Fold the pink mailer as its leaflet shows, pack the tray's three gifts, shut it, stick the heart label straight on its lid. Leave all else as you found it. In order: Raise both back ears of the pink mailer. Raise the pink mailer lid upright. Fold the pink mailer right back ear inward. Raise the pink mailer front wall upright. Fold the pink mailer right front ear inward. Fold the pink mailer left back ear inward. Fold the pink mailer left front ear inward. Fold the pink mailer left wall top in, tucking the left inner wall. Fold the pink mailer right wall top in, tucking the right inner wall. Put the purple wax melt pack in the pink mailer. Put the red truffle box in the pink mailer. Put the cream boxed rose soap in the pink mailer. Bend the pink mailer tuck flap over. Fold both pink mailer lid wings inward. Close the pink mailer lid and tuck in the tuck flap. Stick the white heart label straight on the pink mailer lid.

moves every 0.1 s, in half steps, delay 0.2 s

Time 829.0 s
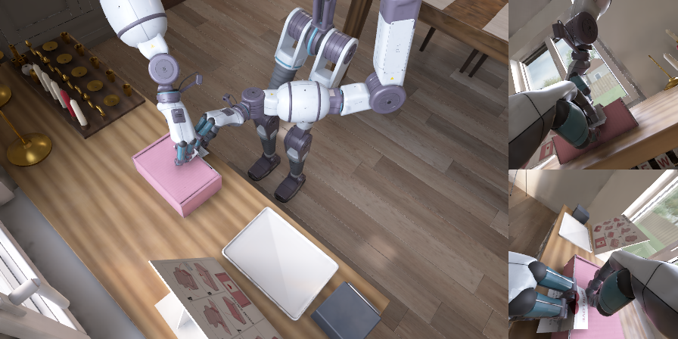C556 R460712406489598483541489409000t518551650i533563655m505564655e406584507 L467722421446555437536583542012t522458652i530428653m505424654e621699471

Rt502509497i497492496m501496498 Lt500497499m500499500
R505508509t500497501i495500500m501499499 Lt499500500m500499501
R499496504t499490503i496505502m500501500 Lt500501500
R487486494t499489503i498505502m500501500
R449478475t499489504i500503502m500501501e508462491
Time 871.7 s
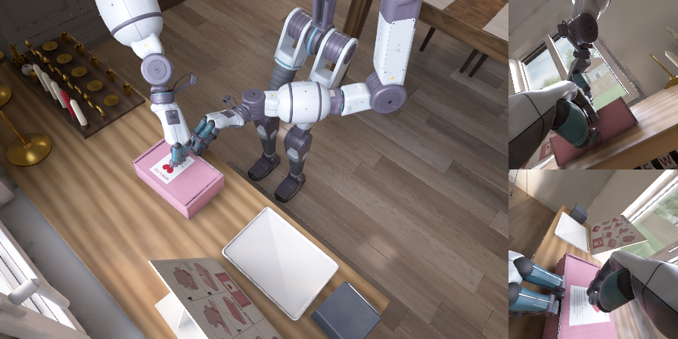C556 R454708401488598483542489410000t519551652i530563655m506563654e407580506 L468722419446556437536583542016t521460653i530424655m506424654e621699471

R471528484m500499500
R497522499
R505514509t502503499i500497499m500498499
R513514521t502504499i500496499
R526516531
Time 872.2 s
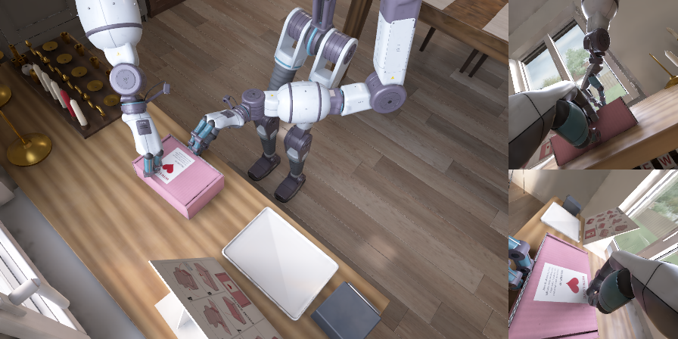C556 R439711394489598483542489410000t519550652i530563654m506563654e408581503 L468722420446556437536583542016t521460653i530424655m506424654e621699471

R533516540
R534516543i499495499e490510520
R534516543e491508518
R535516541t503504499
R533516541i500496498
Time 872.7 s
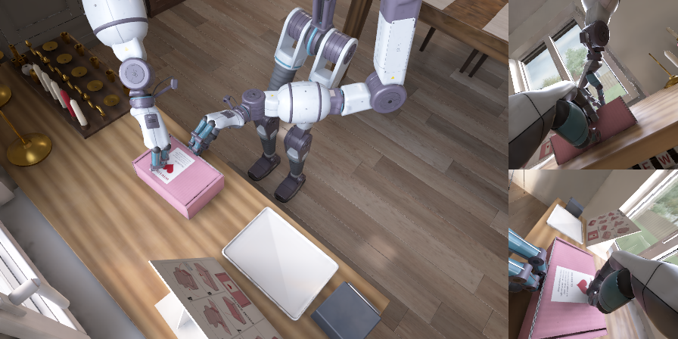C556 R444711400488598482542489410000t519550652i530563655m506563654e405582508 L468723420446556437536583543016t521460653i530424655m506424654e621699471

R533516541t503505499i500497498
R533516541t503506499
R531516540t503507498i500496498
R522516528t503504500i500495499
hold
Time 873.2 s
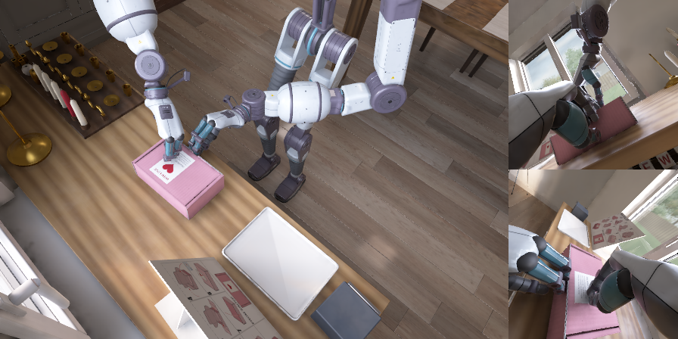C556 R451712409488598482542489410000t519551652i529563654m506563654e403584514 L468723420446556437536583543016t521460653i530424655m506424654e621699471

Rt503503499
hold
R504512505t503501500i500499499m500499500
R501502502t504505499i500497498m500499499
R493490492t503507498i500496498
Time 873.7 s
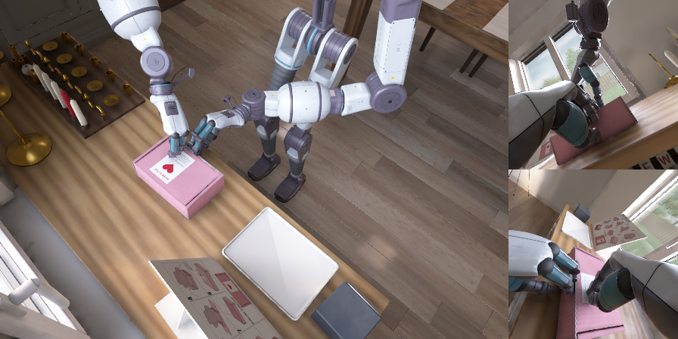C556 R454712412488598482542489410000t518551652i529563655m506563654e402584516 L468723420446556437536583543016t521460653i530424655m506424654e621699471

R479480457t503508498i500494498m500498499
R464476421i500494498
R458492402t503509497i500493497
R459508404t503508497
R470522436t503509497m501497499
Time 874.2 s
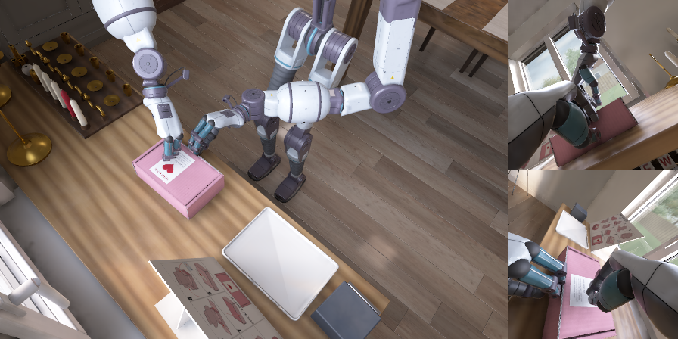C556 R449708404488598483542489410000t519552652i530564655m505563654e405580510 L468722420446556437536583542016t521460653i530424655m506424654e621699471

R485526474t503511496i499491496m501496498
R496522501
R503514509t503505499i499496499m500499499
R511514520t502500500i500499500m500501500
R521516529t502499500
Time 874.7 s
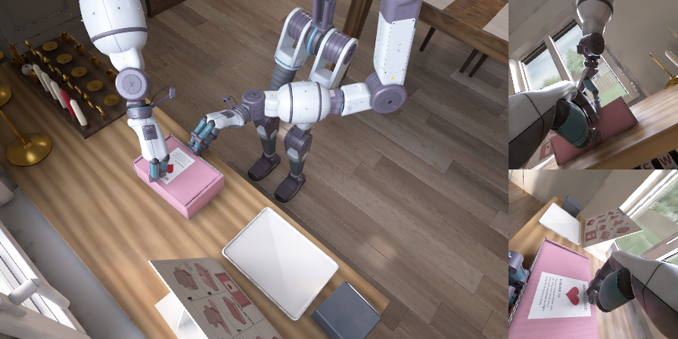C556 R443711390489598483542489410000t519553652i530564654m506563654e410581499 L468722420446556437536583542016t521460653i530424655m506424654e621699471

R527516535e491510518
R529516536t502503499i501497499m500499500e493508515
R530516538t503509497i500494497m500497498e493510515
R527516535t503512496i500491496m500496498
R519516525
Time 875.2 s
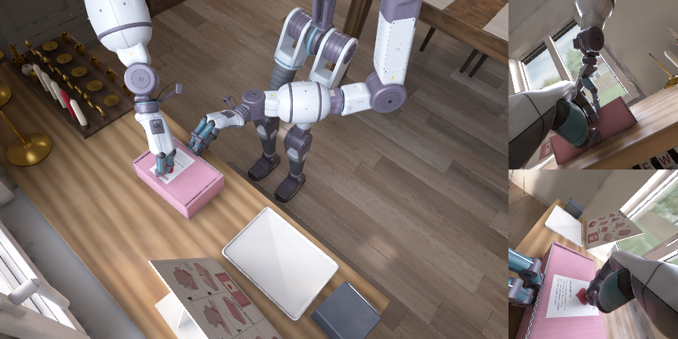C556 R447711395488598482542489410000t519551652i530564655m506564654e408582503 L468723420446556437536583542016t521460653i530424655m506424654e621699471

Rt503512497i499491497
hold
Ri499492497
R499510504t504511496 L503496501t500502500i500498500m500498500
R499490504t503501498i500501499m500505500 L524480515t500505500i500495500m500493500
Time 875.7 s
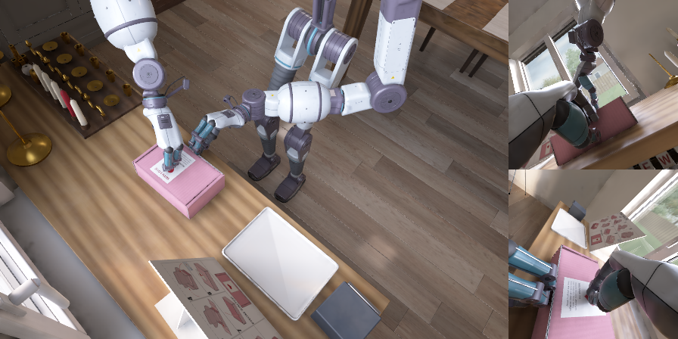C556 R451711400489598482542489410000t519552652i530563654m506563654e407583506 L468723420446556437536583543016t521460653i530424655m506424654e621699471

R499468509502500499500t502483501i500517501m500516501 L550460521502502499500t500508500i500492500m500491500
R488450540500508494500t503475502i500530502m500523502 L571448497508506493500t500510500i500490500m500490500e580474487
R478446577502516489500t502473502i500524502m500524501 L579444460514510487500t500511500i500489500m500490500e590462454
R469456600503522484500i500515499 L580446443517514481500t500510500i500491500m500492500e595450425
R466456598502522482500m500508499 L577444440517514481500i500494500e593436400
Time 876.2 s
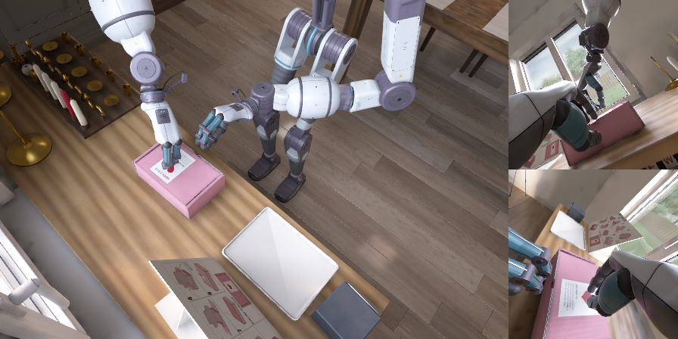C556 R450706402490598483540488409017t521540653i530578655m506577655e405577509 L476716421446559439539581544031t521467653i530416655m506415654e631696472

R467460596502520482500 L575448440517514481500e588422381
R469462593503520484500 L574450439517514481500m500499500
R465466596503526490500 L572452427517514481500e575408392
R459468601504532494500e491492628 L568450409517514481500e566410416
R455470604506536498500e496512643 L565450401516514480500e559410427
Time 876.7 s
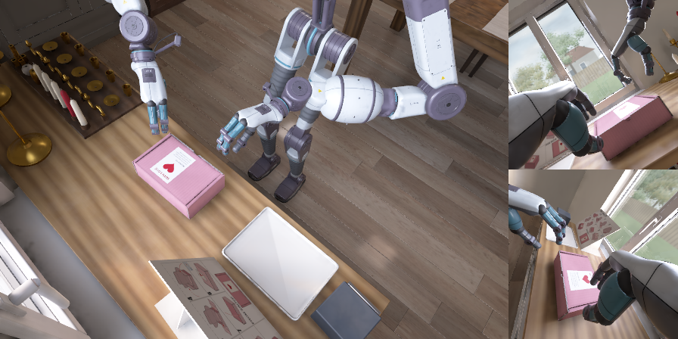C556 R442694427501599485521486403049t522524654i530593654m506593654e397571540 L497702407450575456557566549050t521477653i530407655m506407654e655678445

R453472598506536500500e506526646 L562448405514514480500e552406429
R470486567506524500500e506526597 L541468440511508488500e532434453
R488496527e505510539 L515488476e511474482
Re501500502 L502504495e500502500
Le497506503
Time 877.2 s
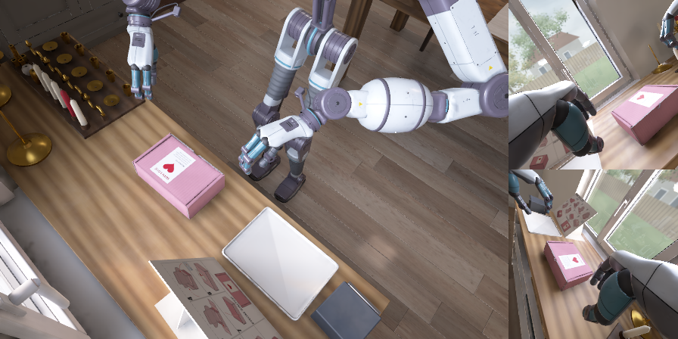C556 R432686451499599489492489401049t522524654i530593654m506593654e397574574 L513689385458586471571551548050t521477653i530407655m506407654e669655426

hold
hold
hold
R500500500 L501502504
R497500499 L501502504
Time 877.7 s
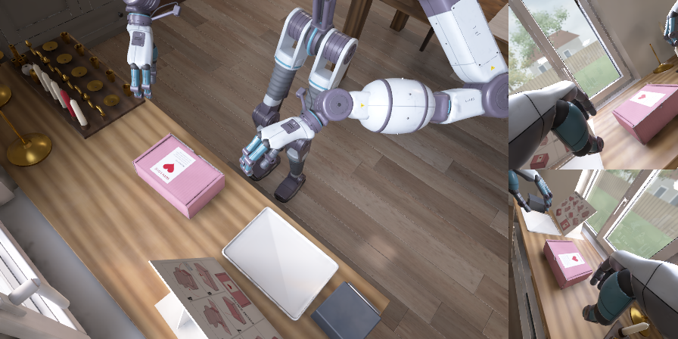C556 R432686451499599490492490401049t522524654i530593654m506593654e397574574 L513689384459586471571550549050t521477653i530407655m506407654e669655426

hold
hold
hold
hold
hold
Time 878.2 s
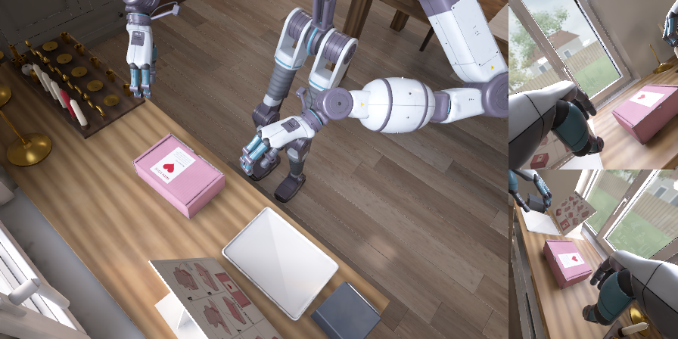C556 R432686451499599490492490401049t522524654i530593654m506593654e397574574 L513689385459586471571550549050t521477653i530407655m506407654e669655426

hold
hold
hold
hold
hold
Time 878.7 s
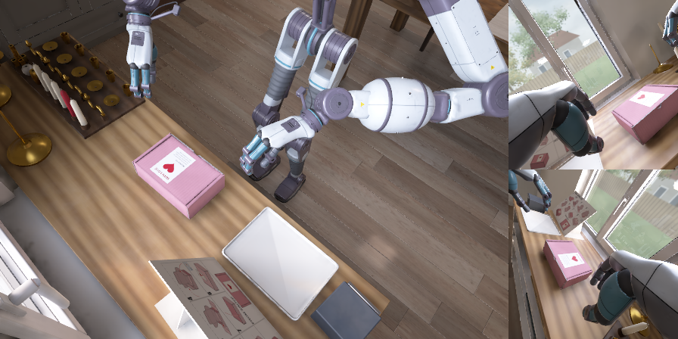C556 R432686451499599490492490401049t522524654i530593654m506593654e397574574 L513689385459586471571550549050t521477653i530407655m506407654e669655426

hold
hold
hold
hold
hold
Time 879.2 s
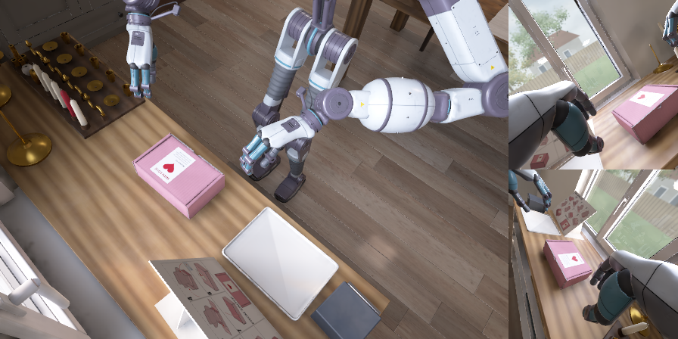C556 R432686451499599490492490401049t522524654i530593654m506593654e397574574 L513689385459586471571550549050t521477653i530407655m506407654e669655426

done
